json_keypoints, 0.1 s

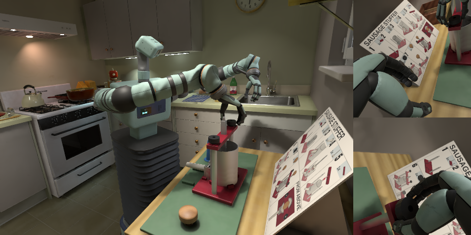R 582 43 220, -1 -1 -100, 67 75 -1, 39, tips 13 13 105, 18 64 105, 3 65 105. L 509 301 262, -15 -31 -94, -91 42 0, 39, tips 13 -13 104, 18 -65 106, 4 -65 105. Base. Camera 976 -551 448, -74 61 -28, 65 76 -6
{"right": {"points": [583.0, 44.2, 340.3, 562.4, 21.0, 220.7, 601.7, 65.0, 219.9], "thumb": [12.6, 12.9, 104.6], "index": [17.9, 64.5, 105.1], "middle": [3.1, 64.7, 105.3]}, "left": {"points": [526.1, 337.9, 374.4, 481.8, 313.5, 261.6, 535.5, 288.4, 261.5], "thumb": [13.0, -13.5, 104.2], "index": [17.7, -65.4, 105.6], "middle": [3.6, -65.5, 105.0]}, "base": [0.0, 0.0, 0.000]}

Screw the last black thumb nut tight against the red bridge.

{"right": {"points": [582.6, 43.5, 339.7, 574.0, 15.3, 219.9, 590.3, 70.8, 219.6], "thumb": [12.8, 15.1, 104.7], "index": [17.9, 63.1, 105.1], "middle": [3.1, 62.7, 105.4]}, "left": {"points": [526.2, 338.3, 374.2, 481.5, 314.0, 261.4, 535.8, 288.7, 261.3], "thumb": [13.1, -13.2, 104.2], "index": [17.6, -66.1, 105.5], "middle": [3.6, -66.1, 104.9]}}
